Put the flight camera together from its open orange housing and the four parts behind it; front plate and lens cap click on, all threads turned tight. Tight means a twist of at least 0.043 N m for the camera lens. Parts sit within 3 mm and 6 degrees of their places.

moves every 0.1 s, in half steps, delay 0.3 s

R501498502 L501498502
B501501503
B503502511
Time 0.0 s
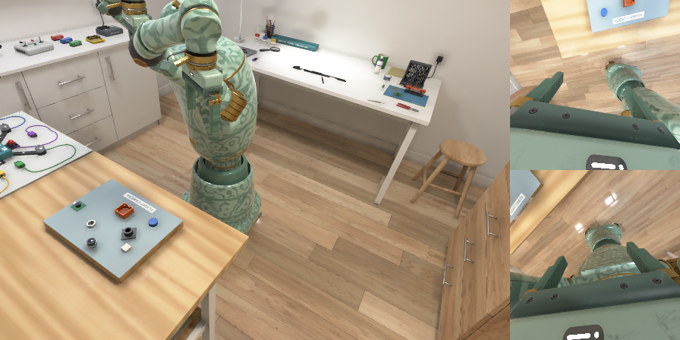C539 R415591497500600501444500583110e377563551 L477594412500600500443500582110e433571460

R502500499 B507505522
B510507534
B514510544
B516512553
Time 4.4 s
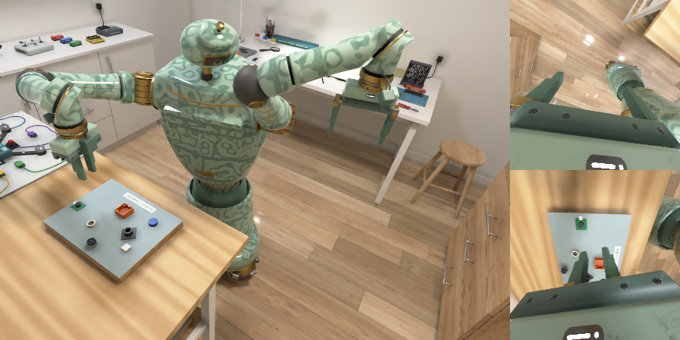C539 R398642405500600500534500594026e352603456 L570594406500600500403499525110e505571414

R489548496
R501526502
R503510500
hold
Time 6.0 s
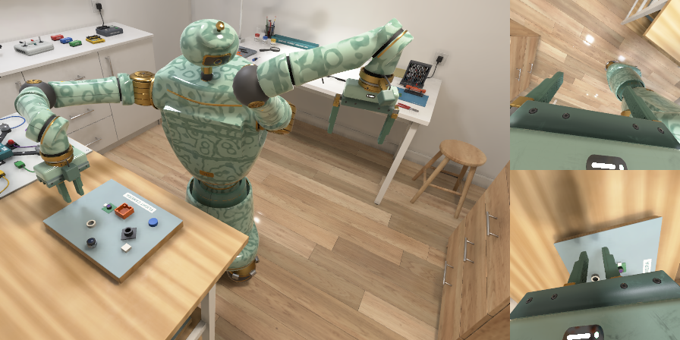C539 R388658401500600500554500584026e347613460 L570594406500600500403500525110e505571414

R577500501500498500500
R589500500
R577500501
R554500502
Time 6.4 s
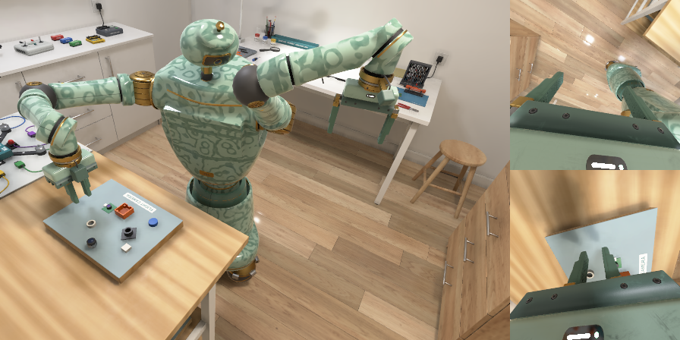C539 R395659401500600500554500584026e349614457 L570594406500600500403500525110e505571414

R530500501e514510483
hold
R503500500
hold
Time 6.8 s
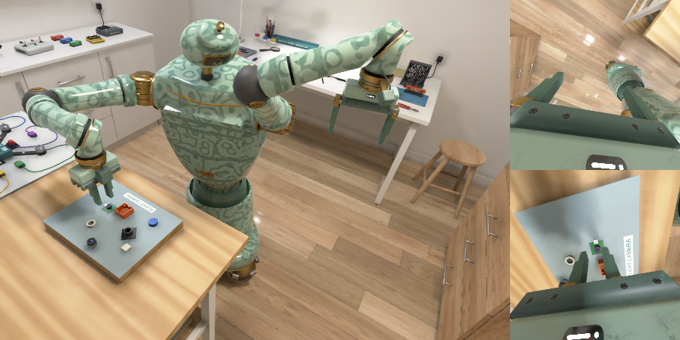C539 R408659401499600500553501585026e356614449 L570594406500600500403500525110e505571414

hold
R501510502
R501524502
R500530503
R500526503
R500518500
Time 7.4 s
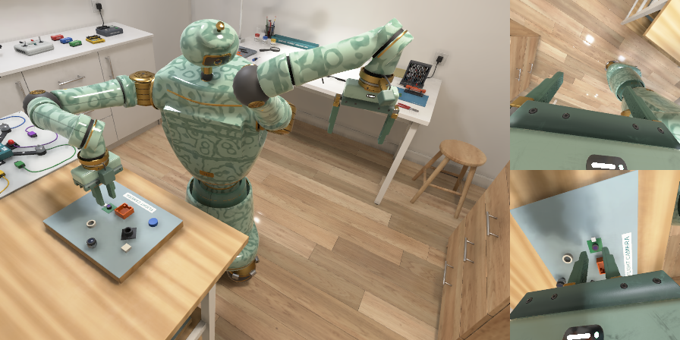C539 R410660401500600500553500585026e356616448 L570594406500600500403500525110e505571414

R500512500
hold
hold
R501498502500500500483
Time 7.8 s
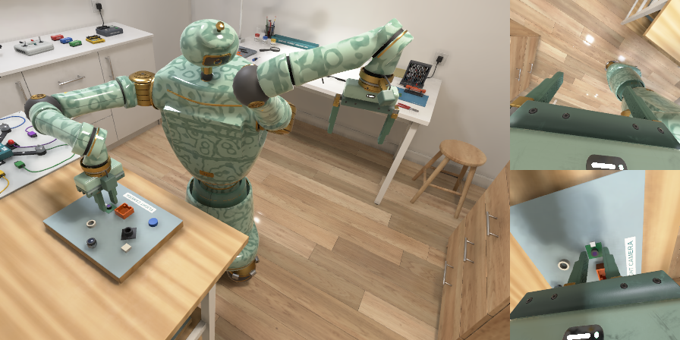C539 R410665401500600500553500585026e356619448 L570594406500600500403500525110e505571414

hold
hold
hold
hold
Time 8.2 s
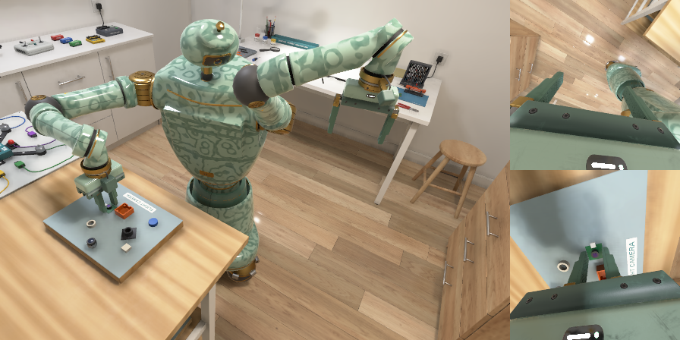C539 R410666401500600500553500585026e356619448 L570594406500600500403500525110e505571414

R500498500500500500497
R500498500500500500497
R501500502500500500505
R500500503
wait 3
R500478500
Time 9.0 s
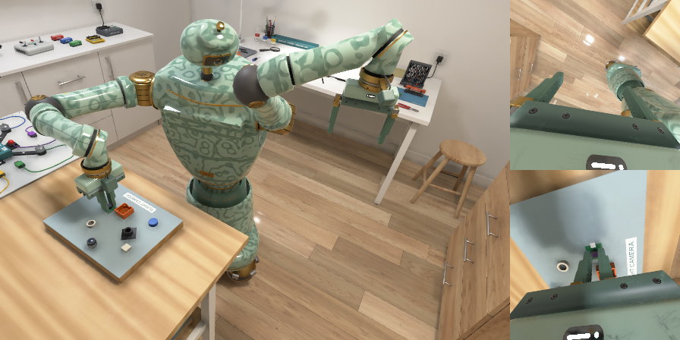C539 R410666401500600500553500585012e356619448 L570594406500600500403500525110e505571414

R501456502500502500500
R507438499502520499500
R513438497503544500500
R520462496505576503500
R526492494507598505500
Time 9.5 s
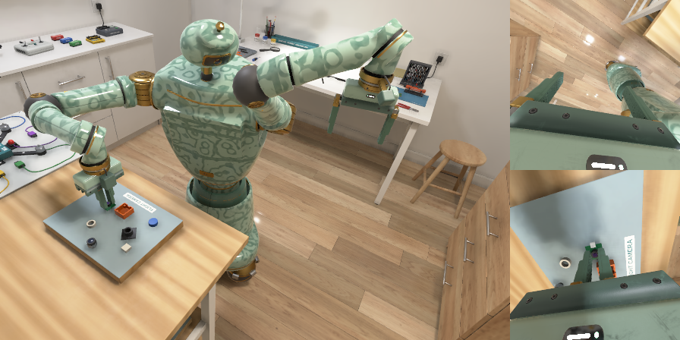C539 R410662401500600500554500584012e356617448 L570594406500600500403500525110e505571414

R530512493507608505500e529532470
R530518493505610506500
R529520494505610506500e529524475
R528518492505604509500e527510480
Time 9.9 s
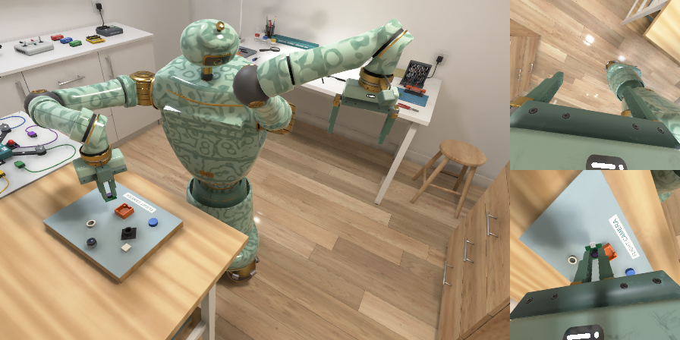C539 R414654400499600504587499549012e361613443 L570594406500600500403500525110e505571414

R522514495504582507500e523502483
R516508497502558506500
R509504498500532503500
R503500500500514503500
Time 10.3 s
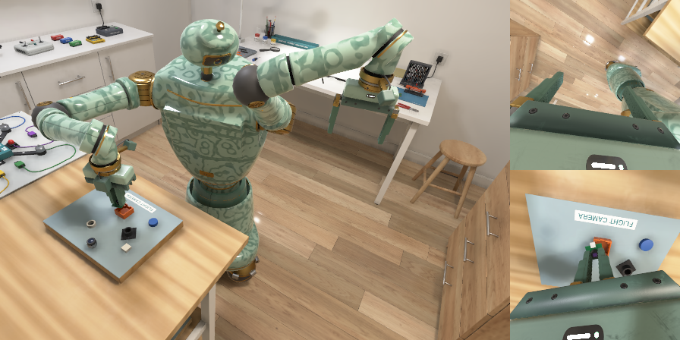C539 R420658398498600509597504474012e367619438 L570594406500600500403500525110e505571414

R501500502500504500500
hold
hold
R500498500
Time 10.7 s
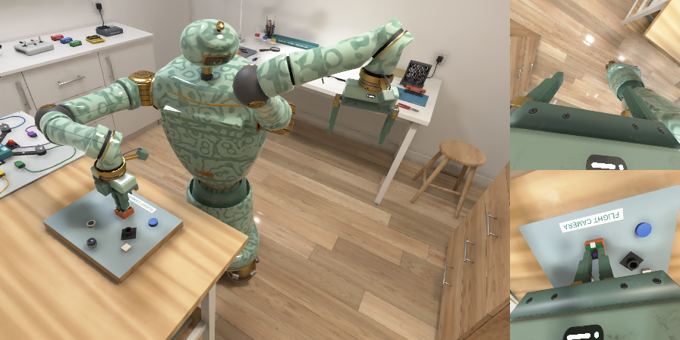C539 R422659397497599510585507448012e369619437 L570594406500600500403500525110e505571414

hold
R498504501
R498510501
R499510498
R500506497
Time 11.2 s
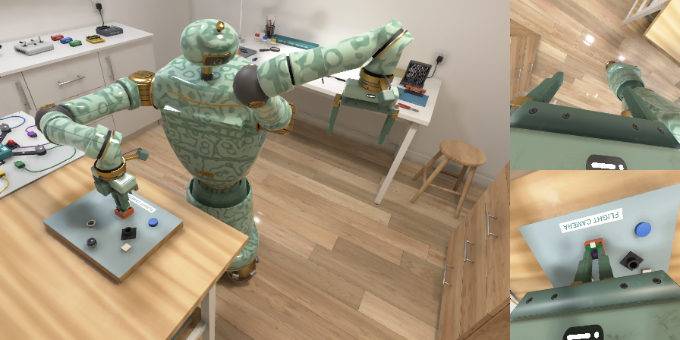C539 R422659397498599510585507448012e369620437 L570594406500600500403500525110e505571414

R502504499497500500500
R501504502494500500500
R500504503487500498500
R498504504483500496500
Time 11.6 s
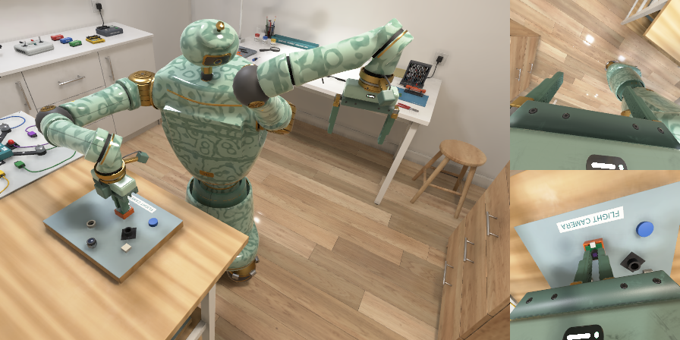C539 R422661397498599510585507448012e369621437 L570594406500600500403500525110e505571414

R498504504486500496500
hold
hold
hold
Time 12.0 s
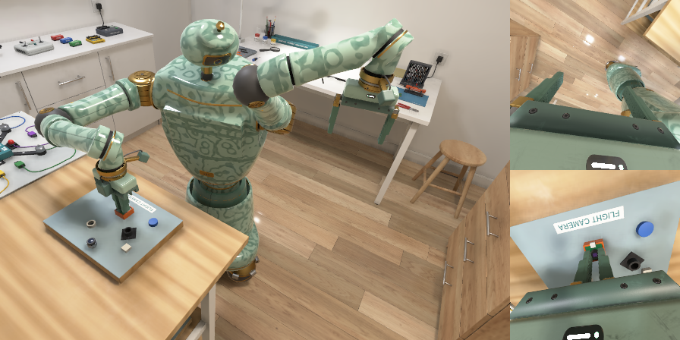C539 R422662397500600501585501448012e366623439 L570594406500600500403499525110e505571414

R500498500
R500498500500500500521
hold
hold
hold
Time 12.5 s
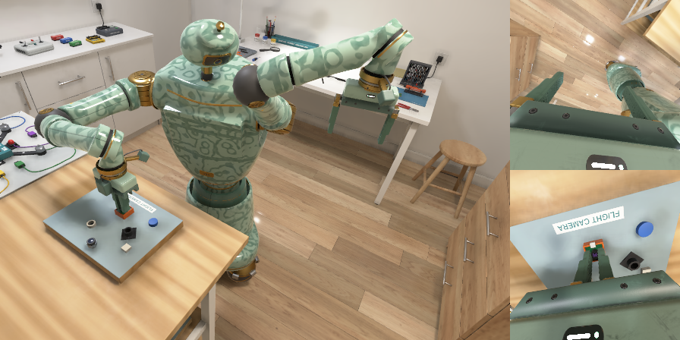C539 R422663397500600500585500448012e366624439 L570594406500600500403500525110e505571414

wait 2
R501484502
R503470497500498500500
R514468473500482500500
R526478447500466500500
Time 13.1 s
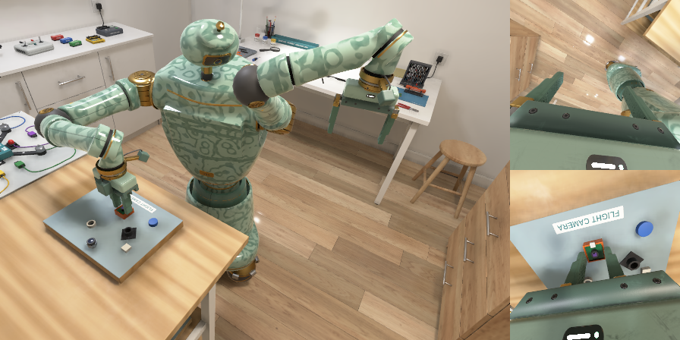C539 R422663397500600500585500448033e366624439 L570594406500600500403500525110e505571414

R534494432498456501500
R536506431498454501500
R529508444498462501500
R520506462500474500500
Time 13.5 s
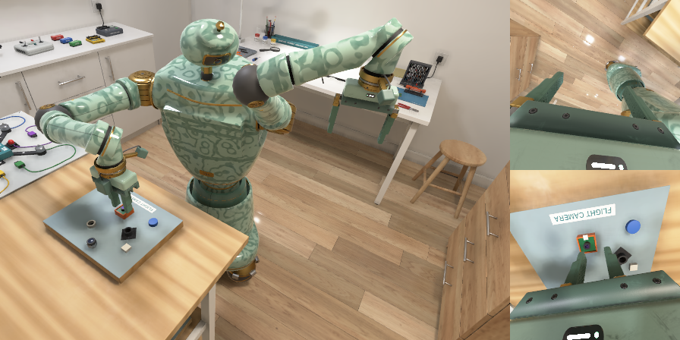C539 R424657392500600500591500458033e370619436 L570594406500600500403500525110e505571414

R510502478499486498500
R505500490497494500500
hold
hold
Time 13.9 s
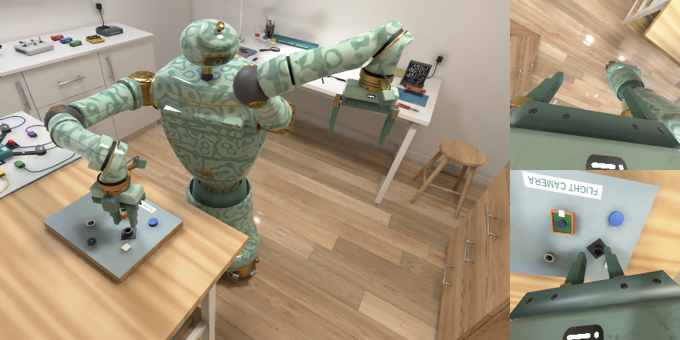C539 R430659380500600501599500484033e380616430 L570594406500600500403500525110e505571414

hold
R501512502
R501524502
R500530503
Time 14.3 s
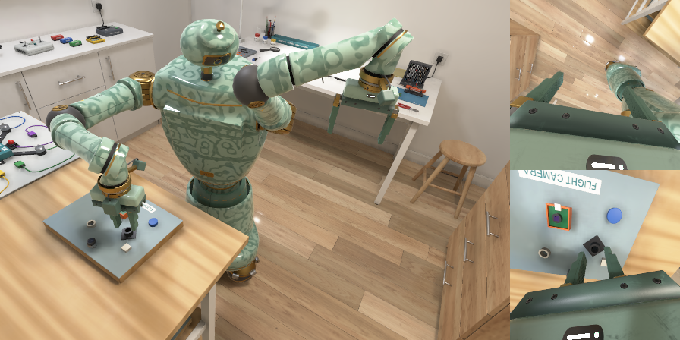C539 R431659379500600500599500486033e381616430 L570594406500600500403500525110e505571414

R498526501
R500518500
R501510502
R501504502
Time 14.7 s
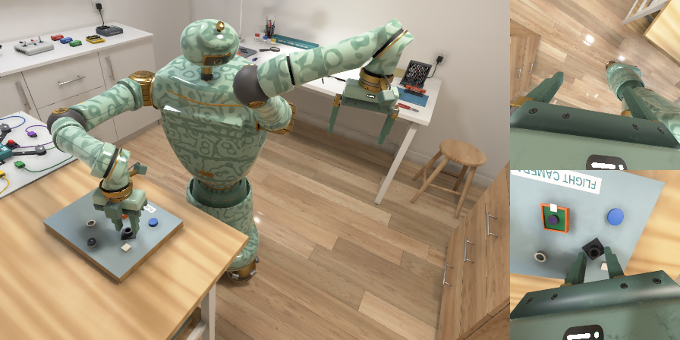C539 R431663379500600500599500486033e381618430 L570594406500600500403500525110e505571414

hold
hold
R501498502500498500480
hold
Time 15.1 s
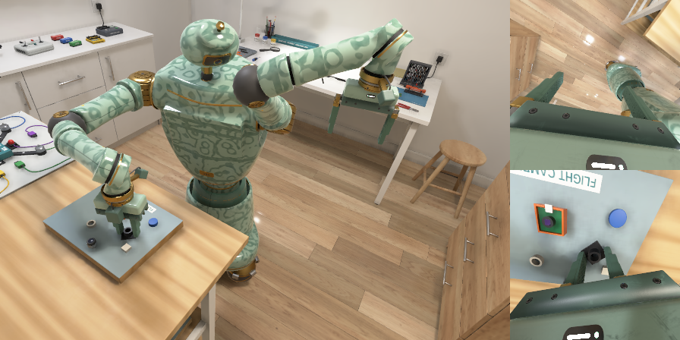C539 R431666379500600500599500486033e381620430 L570594406500600500403500525110e505571414

hold
R498500501
hold
R498500501500500500490
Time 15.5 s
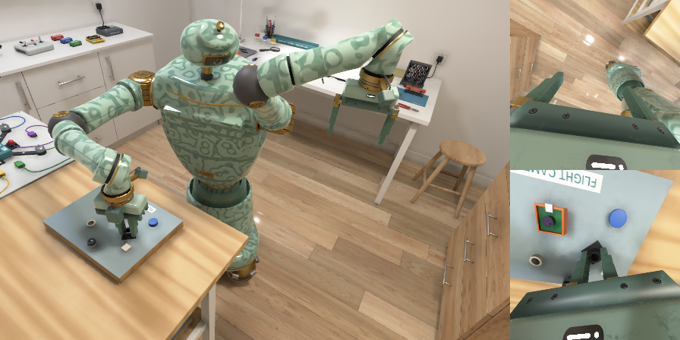C539 R431666379500600500599500487021e381620430 L570594406500600500403500525110e505571414

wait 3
R501482502
R500464506500506500500
R488456526500532500500
R474462553502560499500e457502521
R466480571502580499500e445524531
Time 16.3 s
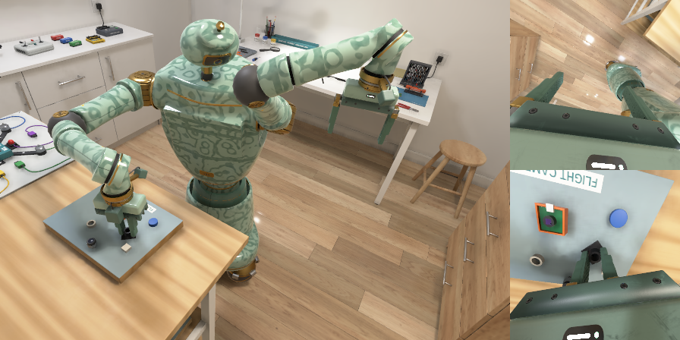C539 R431665379500600500599500487021e381619430 L570594406500600500403500525110e505571414

R464498575502588499500e443528535
R471504561503574500500e453514532
R481506545503550500500
R489502525503528500500
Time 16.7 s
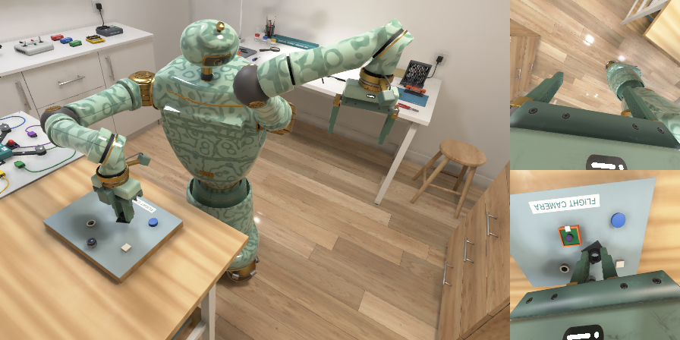C539 R427658388501600499588499453021e373619434 L570594406500600500403499525110e505571414

R496500511
R498500504500504500500
R500500503
hold
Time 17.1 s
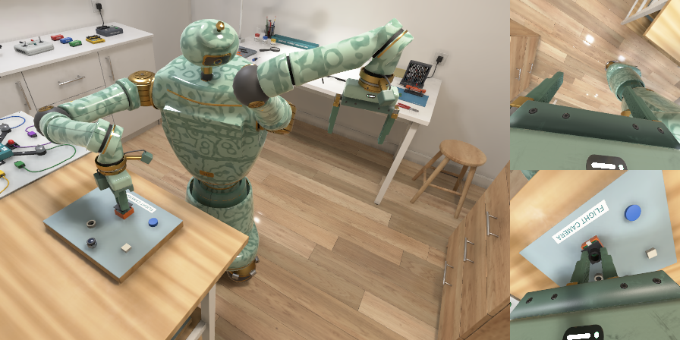C539 R422659397500600500563500422021e366622439 L570594406500600500403499525110e505571414

hold
R500502500
R500506500500502500500
R498508501
R498506501
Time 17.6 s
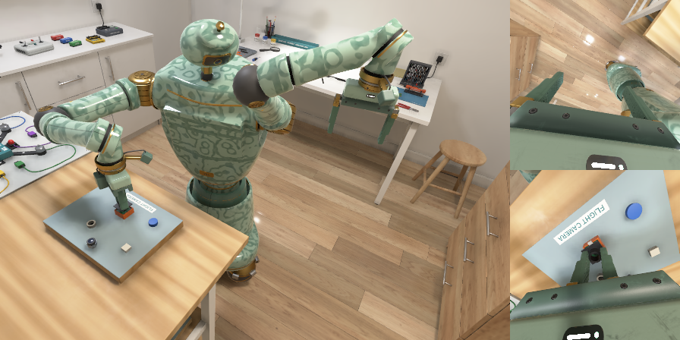C539 R422659398500600500561500421021e366622439 L570594406500600500403500525110e505571414

R501506502
R501506502
R501506502
R500506500
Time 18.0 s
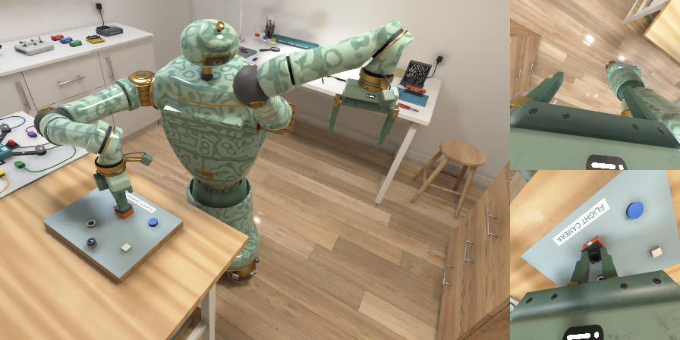C539 R422660397500600500561500420021e366623439 L570594406500600500403500525110e505571414

hold
hold
hold
R500510500
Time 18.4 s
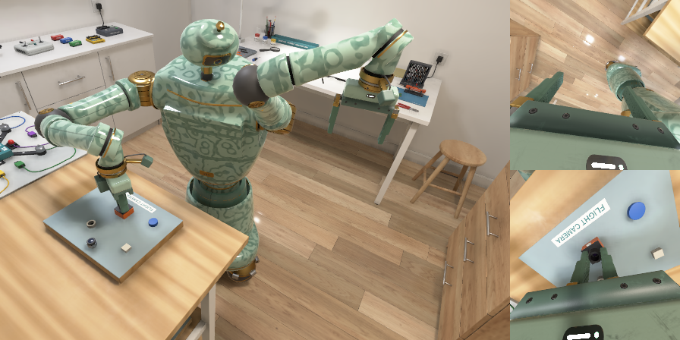C539 R422662397500600500561500421021e366624439 L570594406500600500403500525110e505571414

R501518502
R500522503
R498528501
hold
hold
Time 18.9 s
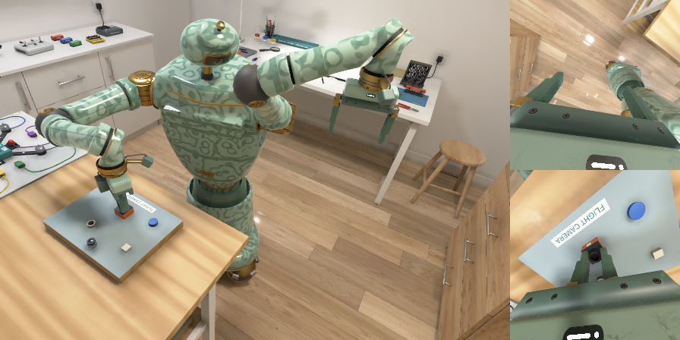C539 R422662397500600499561500420021e366625439 L570594406500600500403500525110e505571414

R500516500
R500506500
R500500500
R500494500
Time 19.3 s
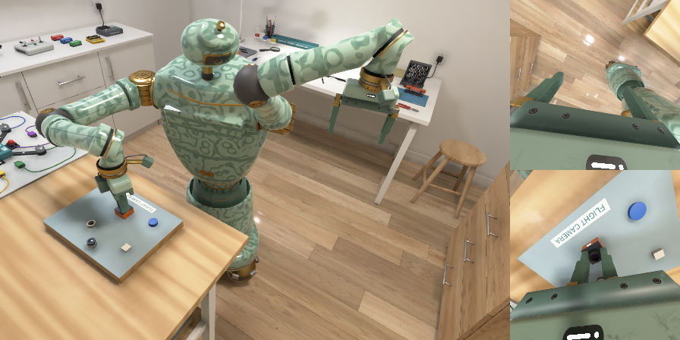C539 R422662398500600500561500421021e366625439 L570594406499600500403499525110e505571414

R500490500
R500490503
R500494503
hold
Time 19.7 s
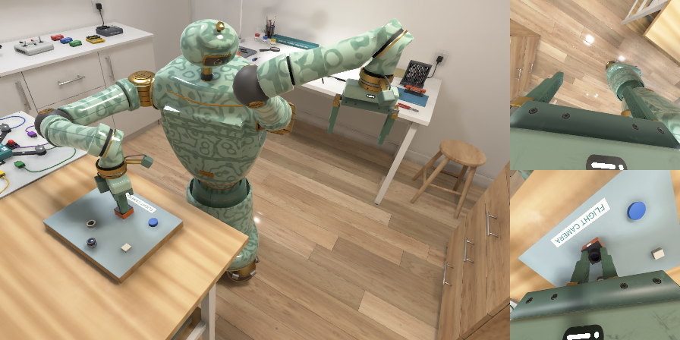C539 R422662397500600500561500421021e366624439 L570594406500600500403500525110e505571414

R500498500
hold
hold
R501502502
R501506502
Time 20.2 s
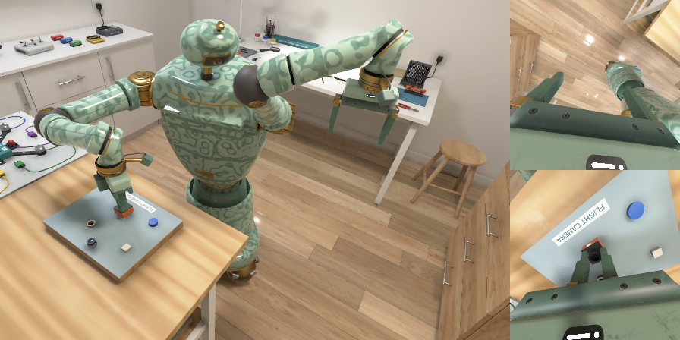C539 R422661397500600500561500421021e366624439 L570594406500600500403500525110e505571414

R500506500
R500504500500500500513
hold
hold
hold
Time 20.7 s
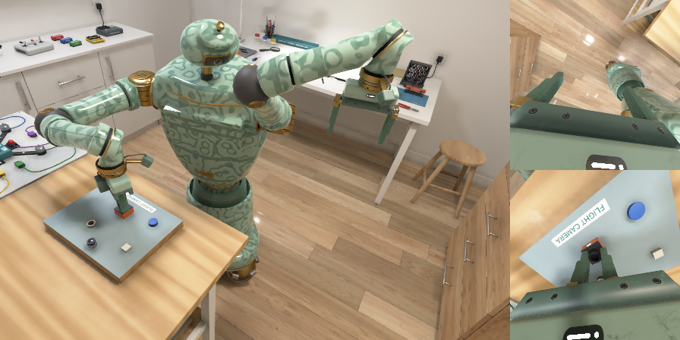C539 R422662397500600500561500421021e366624439 L570594406500600500403500525110e505571414

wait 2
R500478503
R499458498500496500500
R492450475498470501500
R484460450498438501500
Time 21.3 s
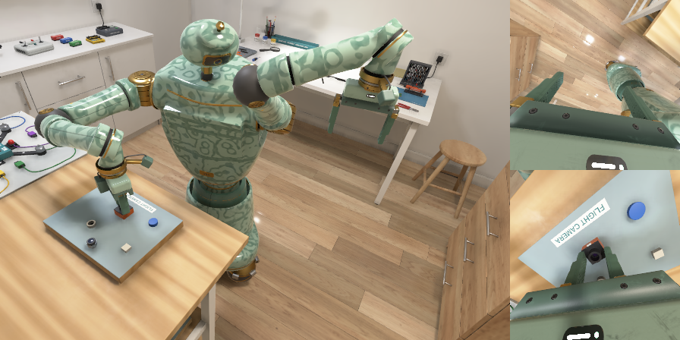C539 R422662397500600500561500421034e366624439 L570594406500600500403500525110e505571414

R476484428500412500500
R471510417500396500500
R469524411498390501500
R470524412498394501500
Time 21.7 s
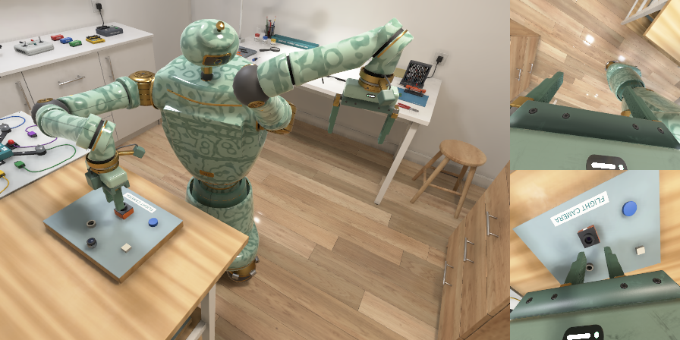C539 R420653390500600500581500442034e367616438 L570594406500600500403500525110e505571414

R477518430497416500500
R484512453497442500500
R491508477497468500500
R497504490498486501500
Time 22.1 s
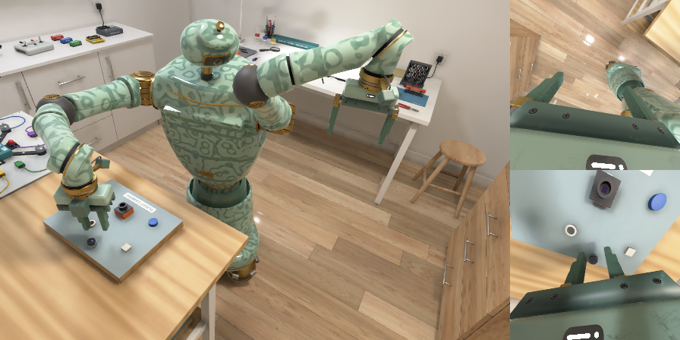C539 R414657373500600502599500512034e375610434 L570594406500600500403500525110e505571414

R500502497498496501500
hold
hold
R498498501
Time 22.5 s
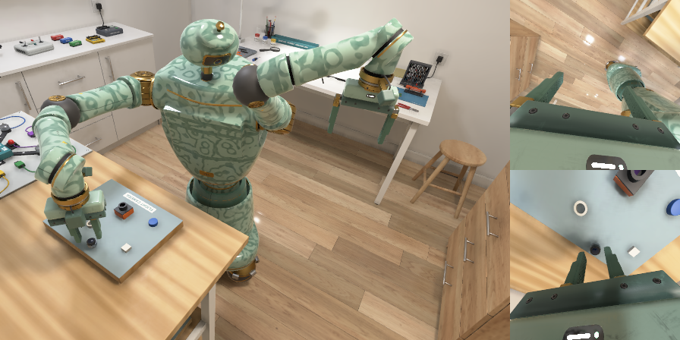C539 R412659368500600501594500533034e379610431 L570594406500600500403500525110e505571414

R498500501
R500508503
R501518504
R501522502
R501522502
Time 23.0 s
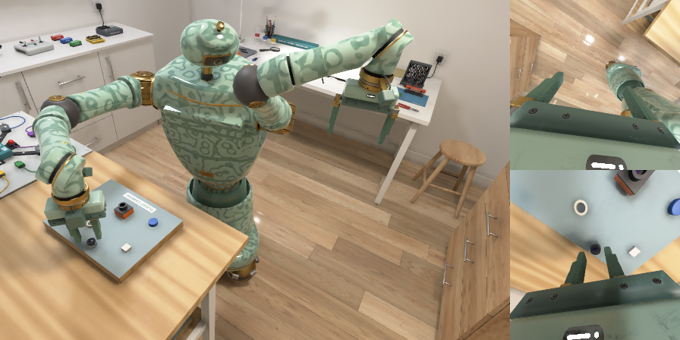C539 R412659368500600500594500533034e379610432 L570594406500600500403500525110e505571414

R501516502
R501510502e497514503
Re498510501
hold
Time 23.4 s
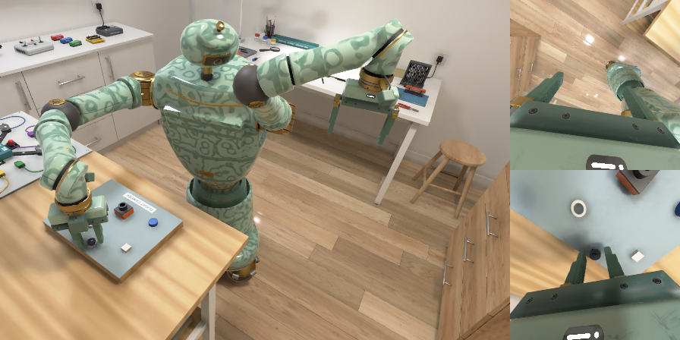C539 R412664368500600500594500533034e378612431 L570594406500600500403500525110e505571414

hold
R498498501500500500481
hold
hold
hold
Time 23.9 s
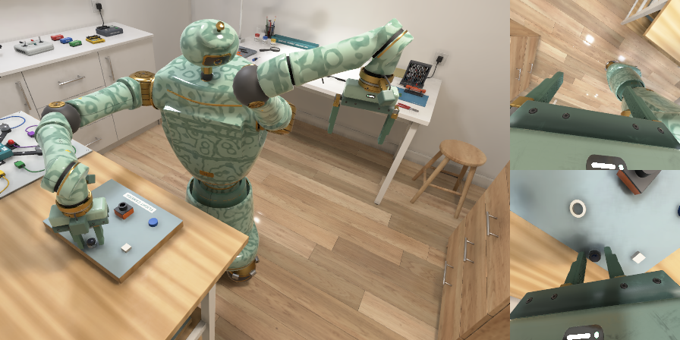C539 R412665368500600500594500533034e378614431 L570594406500600500403500525110e505571414

hold
R501500502500500500493
R501500502500500500504
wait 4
R503480503500494500500
R504462507500484500500
R508458522500450500500
R510470536498414501500
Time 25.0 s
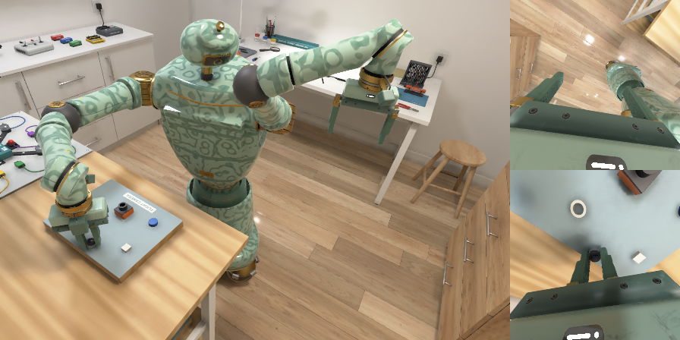C539 R412665368500600500594500533020e378614431 L570594406500600500403500525110e505571414

R513480544500394500500
R513488544500390500500
R516492544500390500500
R516492544501390502500
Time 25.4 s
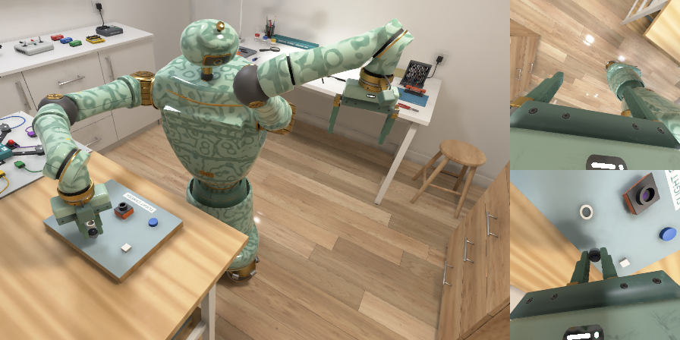C539 R413658372500600500578501563020e376609433 L570594406500600500403499525110e505571414

R515492545501390502500e483488514
R513492544500390500500
R513494544500390500500
R515494545501390502500
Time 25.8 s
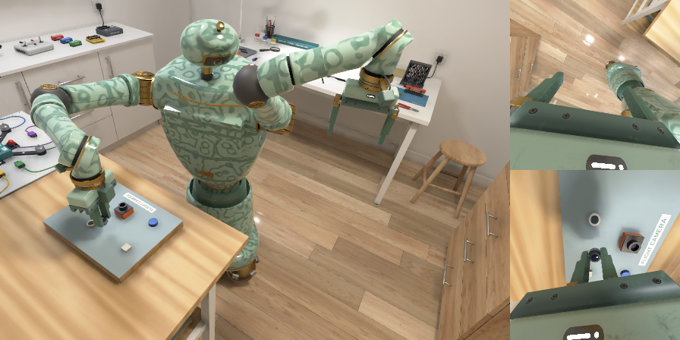C539 R417656381500600500510500600020e371604437 L570594406500600500403499525110e505571414

R516494544501390502500
R515494542501396502500
R510494533500418500500
R507496523500444500500
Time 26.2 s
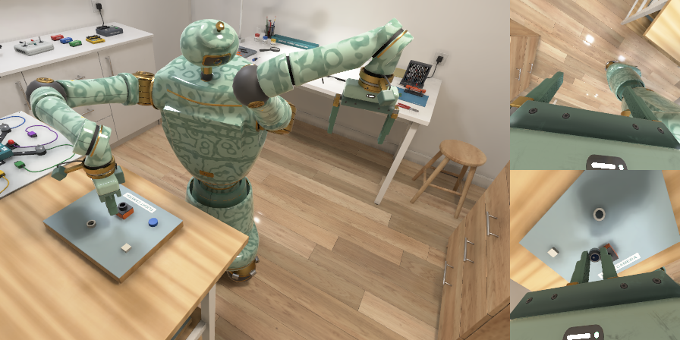C539 R419655390500600500436500577020e368601440 L570594406500600500403499525110e505571414

R505496512500468500500
R502498506500486500500
hold
hold
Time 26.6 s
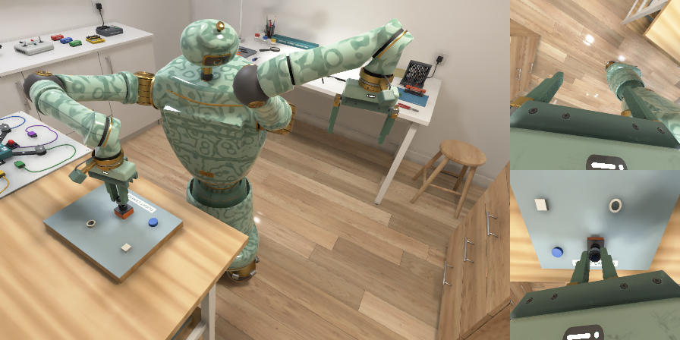C539 R422654397500600500404500527020e366598443 L570594406500600500403500525110e505571414

R501500502500500500500
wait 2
R500498500
R500500500
R498504501
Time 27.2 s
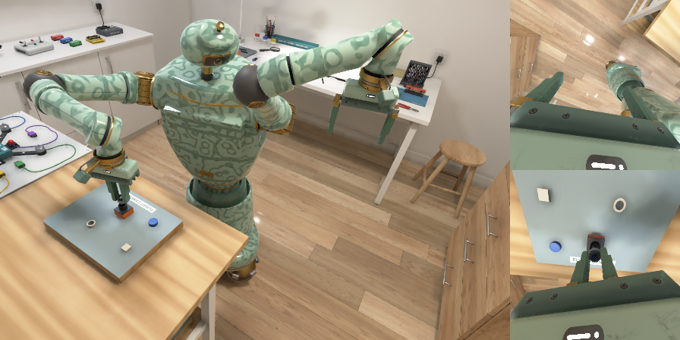C539 R422654398500600500402500520020e366598443 L570594406500600500403500525110e505571414

R500508503
R500508503
R500506500
R500506500
R501506502
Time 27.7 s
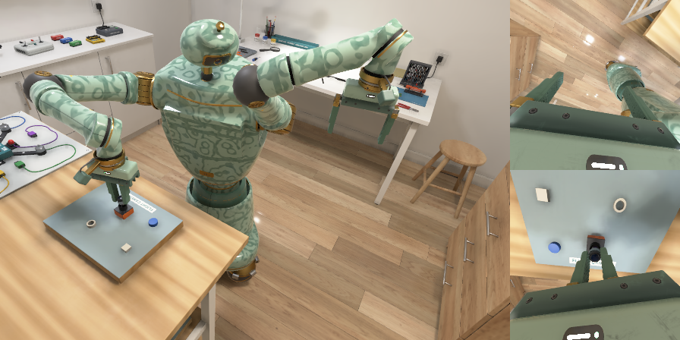C539 R422655398500600500402500520020e366599443 L570594406500600500403500525110e505571414

R500506503
hold
hold
hold
